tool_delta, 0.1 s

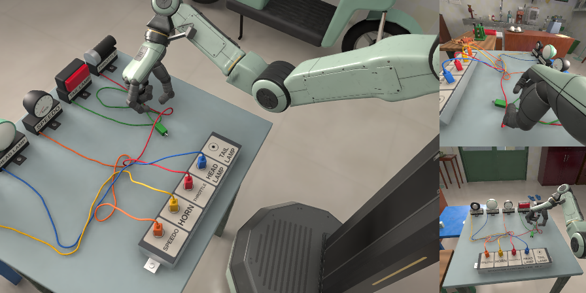R -74 770 624, 29 87 -40, -78 -2 -63, 16, tips 22 31 128, 23 81 131, 8 52 89, -14 49 79. Base. Camera 827, 10 83 55, 99 -13 0

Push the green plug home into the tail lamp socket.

R518502518499500504501t500500500i500500500m500500500r500500499 B500500500
